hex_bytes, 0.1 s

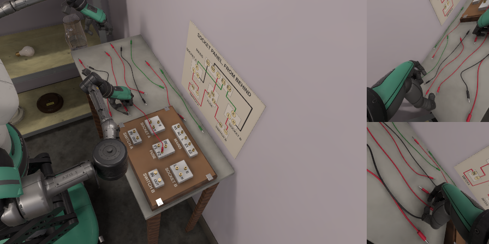R -168 898 696, 8 99 -9, 80 -1 60, 5, tips 18 33 107, 18 62 108, 6 43 74, -10 40 66, -21 39 59. L -298 760 982, -1 100 0, -100 -1 -7, 37, tips 15 -11 112, 15 -82 113, 6 -44 74, -10 -40 66, -21 -39 60. Base. Camera 900, 8 82 57, 99 -10 0

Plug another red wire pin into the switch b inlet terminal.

800800800800800800F4B8008148047FE7ED8058008008008008008008008008008008008008008008009CD800800800800800800800800800800800800800800800800800800
